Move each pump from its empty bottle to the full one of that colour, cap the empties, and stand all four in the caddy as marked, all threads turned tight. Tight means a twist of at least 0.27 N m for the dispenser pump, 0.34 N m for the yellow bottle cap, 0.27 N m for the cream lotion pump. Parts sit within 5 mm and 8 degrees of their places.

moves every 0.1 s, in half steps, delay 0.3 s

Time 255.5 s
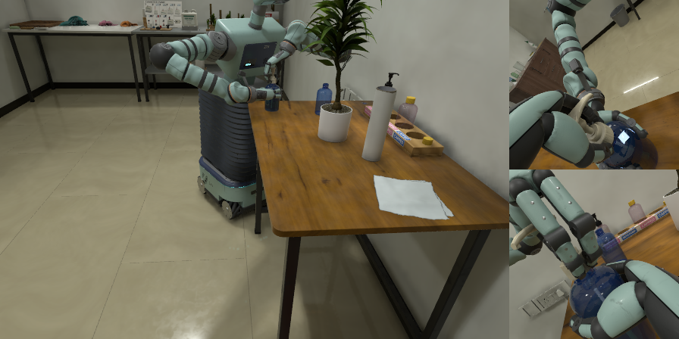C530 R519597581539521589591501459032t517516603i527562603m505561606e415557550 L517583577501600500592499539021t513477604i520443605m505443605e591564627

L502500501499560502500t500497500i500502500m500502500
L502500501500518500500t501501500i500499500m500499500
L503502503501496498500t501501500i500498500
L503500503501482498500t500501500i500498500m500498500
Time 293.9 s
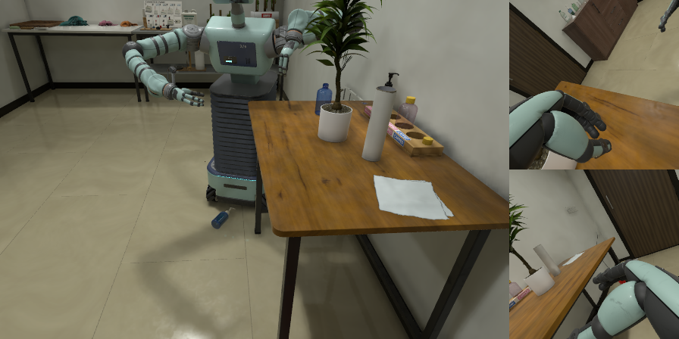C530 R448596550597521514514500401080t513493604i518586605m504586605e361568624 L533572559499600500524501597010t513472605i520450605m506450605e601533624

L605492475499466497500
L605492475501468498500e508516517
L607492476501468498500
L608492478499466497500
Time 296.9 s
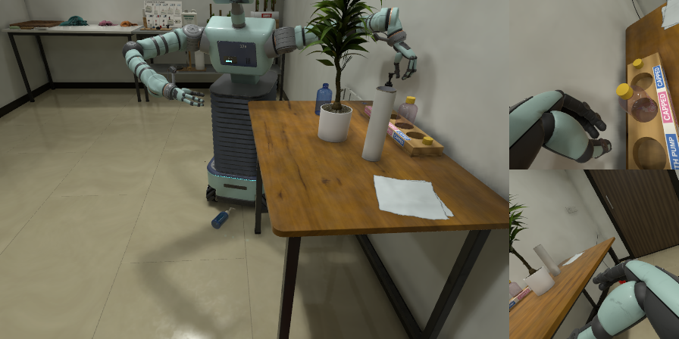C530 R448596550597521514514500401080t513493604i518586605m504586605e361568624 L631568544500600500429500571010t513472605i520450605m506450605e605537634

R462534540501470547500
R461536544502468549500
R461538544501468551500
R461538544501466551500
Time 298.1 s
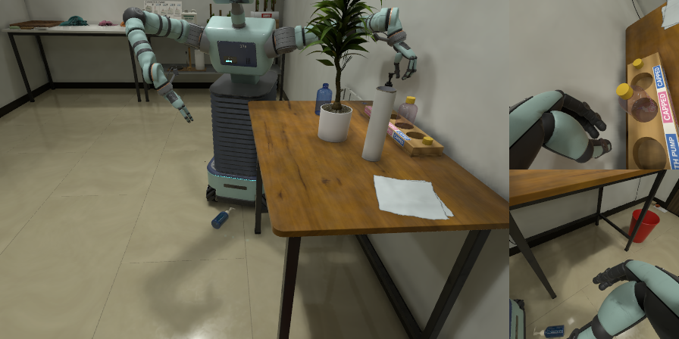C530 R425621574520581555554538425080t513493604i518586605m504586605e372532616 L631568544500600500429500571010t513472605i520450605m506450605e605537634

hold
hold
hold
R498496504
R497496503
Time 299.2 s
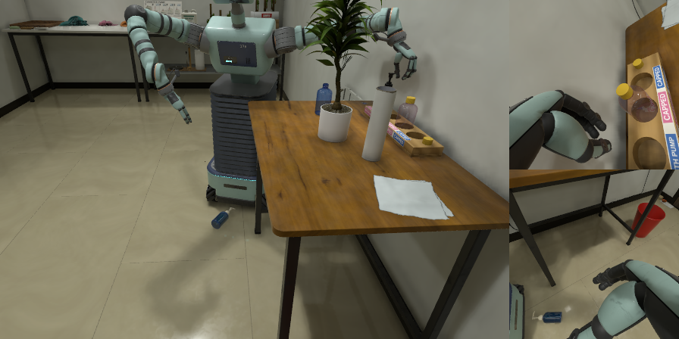C530 R424621575516582555554539426080t513493604i518586605m504586605e373531616 L631568544500600500429500571010t513472605i520450605m506450605e605537634

L431466522500520500500t500518500i500483500m500483500e505512513
L418470527500522500500t500518500i500482500m500482500
L408472529500526500500t500518500i500482500m500482500
L406474530502528501500t500517499i500485499m500484500
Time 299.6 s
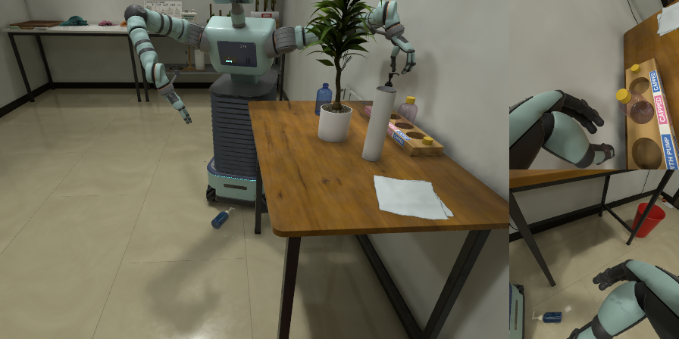C530 R424621575516582555554539426080t513493604i518586605m504586605e373531616 L624561546500600500434500575036t513484605i520436605m506436605e606538637

L403476531501528503500i500491499
L404478529501530503500e502506501
L404480529502534501500e501506494
L402484529502536501500
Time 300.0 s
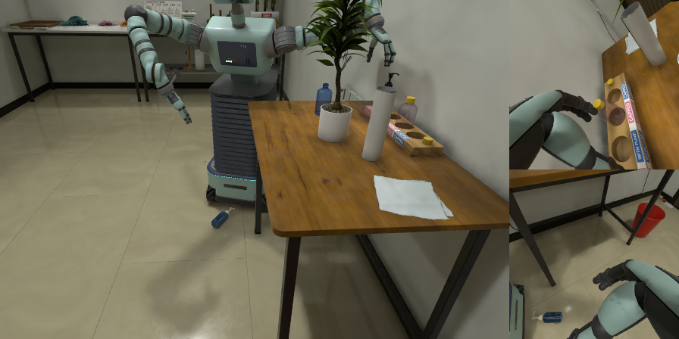C530 R424621575516582555554539426080t513493604i518586605m504586605e373531616 L604556552501600499450501586080t513507604i520415605m506415605e607540641

L400488528503538503500
L399490530503542503500
L402494533501546503500
L408498534501546503500e499502488
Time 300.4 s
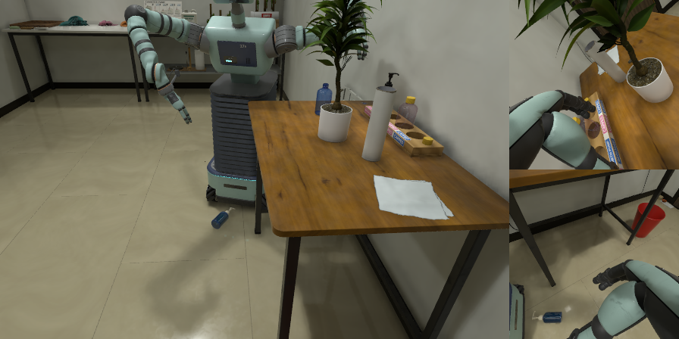C530 R424622575516582555554539426080t513493604i518586605m504586605e373531616 L583553558501600499473501596081t513509604i520412605m506412605e607541641

L415500534501546503500e498504484
L424504534502542501500
L433504532502536501500
L443504529501532503500
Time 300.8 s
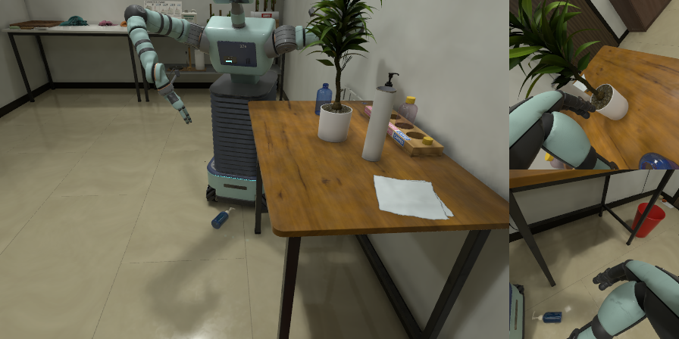C530 R424622575516582555554539426080t513493604i518586605m504586605e373531616 L562552565501600500507500600081t513510603i520412605m506412605e607541640

L449504526501526503500
L458504521501520503500
L468502518500516500500
L482500512500510500500
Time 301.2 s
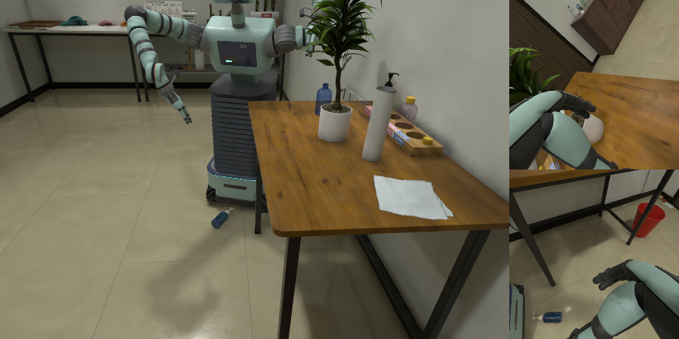C530 R424621575516582555554539426080t513493604i518586605m504586605e373531616 L549554571501600500533500594081t513510603i520412605m506412605e606540638

hold
hold
hold
hold
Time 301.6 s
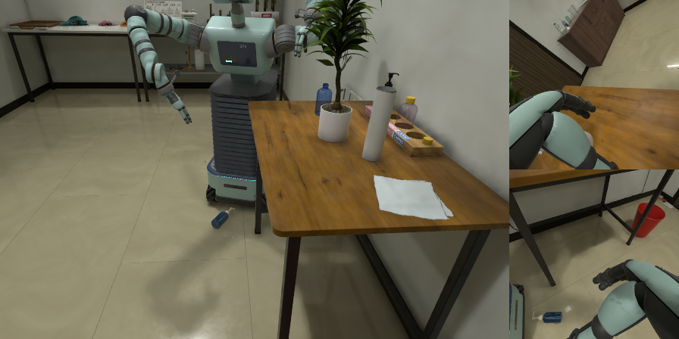C530 R424621575516582555554539426080t513493604i518586605m504586605e373531616 L543555574501600500542500591081t513510603i520412605m506412605e606540638

hold
B498494499
B493482497
B488470495
B485461494
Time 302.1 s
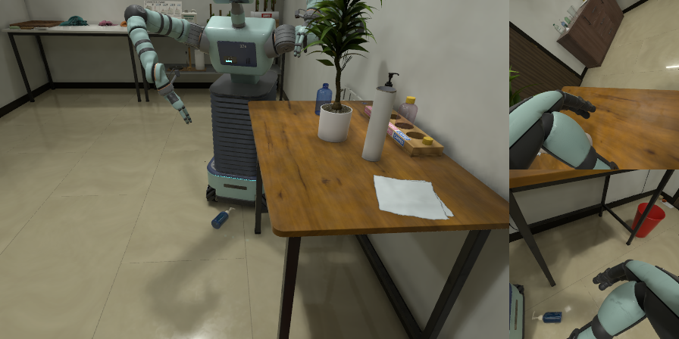C530 R424621575516582555554539426080t513493604i518586605m504586605e372531617 L543555574500600500542500591081t513510603i520412605m506412605e605540638

B482452492
B479447491
B478444491
B478444491
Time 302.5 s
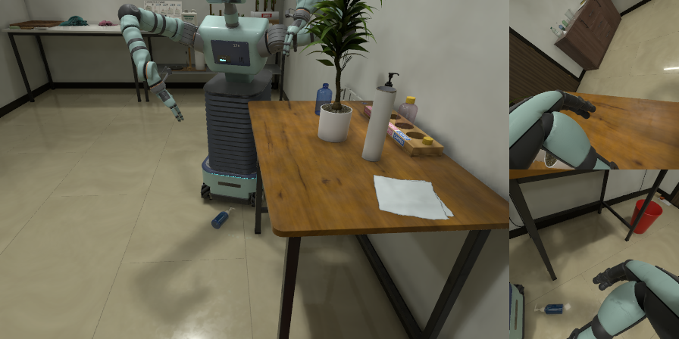C530 R408621585517582555553539425080t513493604i518586605m504586605e355530629 L527555581500600500544500590081t513510603i520412605m506412605e589539645

B479447491
B481452492
B485460493
B489471495
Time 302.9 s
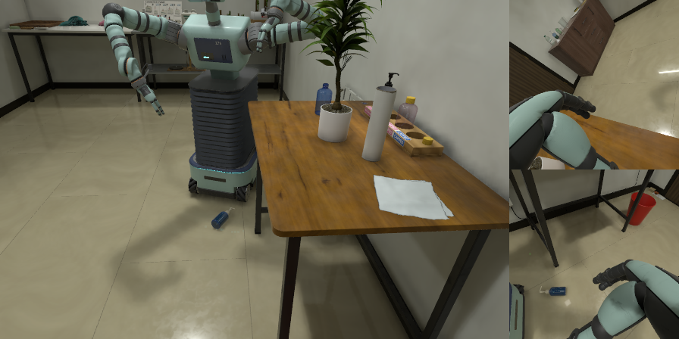C530 R383621601519582554551539423080t513493604i518586605m504586605e331530646 L502555595500600500546500589081t513510603i520412605m506412605e565540657

B493482497
B498493498
B506499497
B516499494
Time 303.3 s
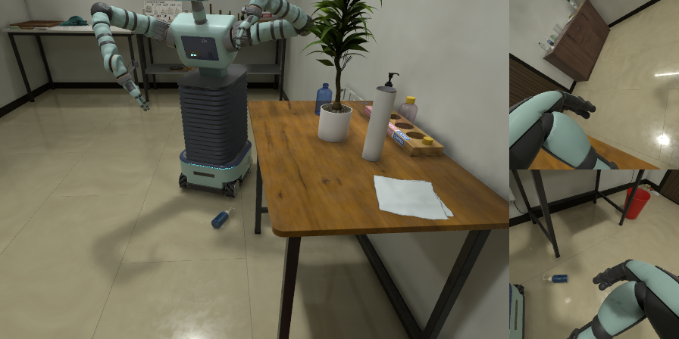C530 R366622612520582554550539422080t513493604i518586605m504586605e318531656 L485555603501600500548500588081t513510603i520412605m506412605e552540663

B526498491
B535497487
B543495484
B549494481
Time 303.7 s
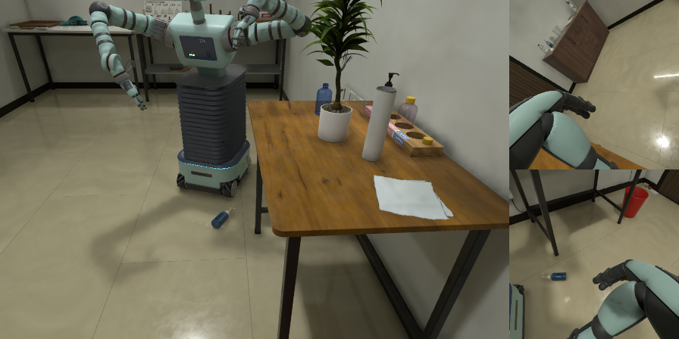C530 R364621610520582553548539422080t513493604i518586605m504586605e314531652 L482555599500600500549500587081t513510603i520412605m506412605e548539655

B554494479
B557494478
B559493478
B558493478
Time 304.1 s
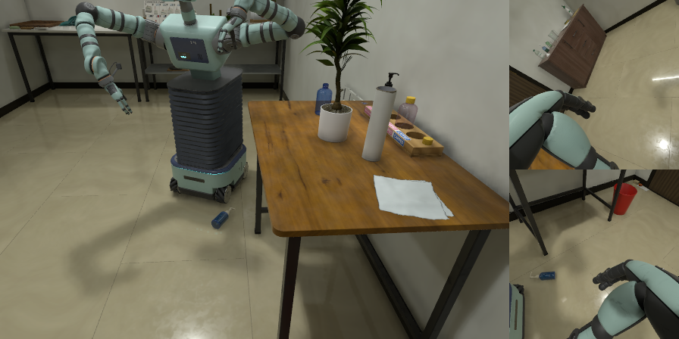C530 R349622594524582553544539419080t513493604i518586605m504586605e302531640 L467555577500600500554500584081t513510603i520412605m506412605e536539629

B556493479
B552494480
B547495482
B540495484
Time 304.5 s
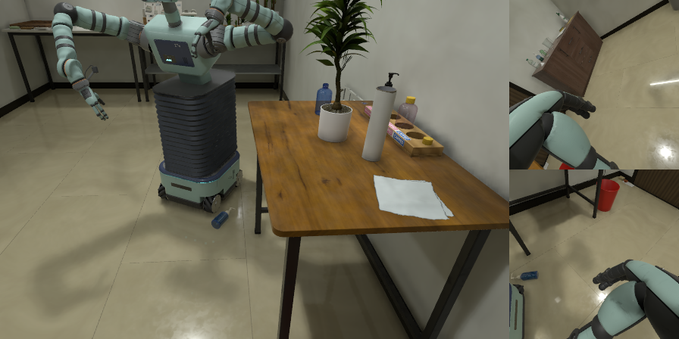C530 R330622576527582551538539416080t513493604i518586605m504586605e286531625 L446555551500600500559500581081t513510603i520412605m506412605e519540598

B532496487
B523497491
R502494505 B513499495
hold
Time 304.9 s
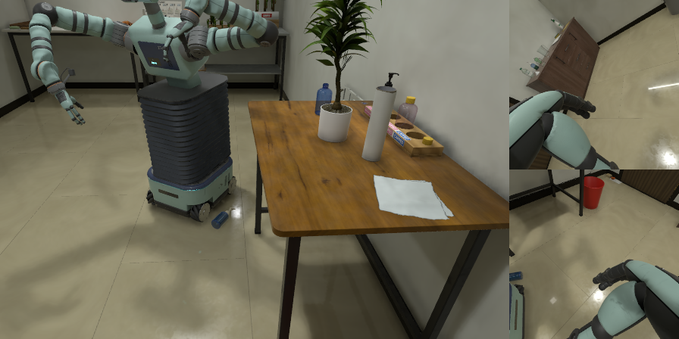C530 R313622563530582549534539414080t513493604i518586605m504586605e274530616 L428555531500600500564500577081t513510603i520412605m506412605e506540577

hold
hold
hold
hold
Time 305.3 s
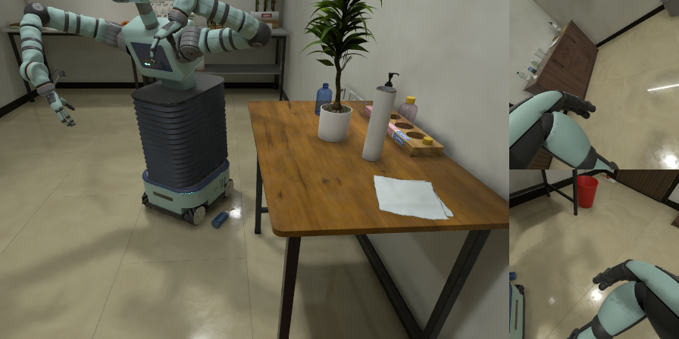C530 R311621561530582549533539414080t513493604i518586605m504586605e272530614 L425555528500600500564500576081t513510603i520412605m506412605e503540574

hold
hold
hold
hold
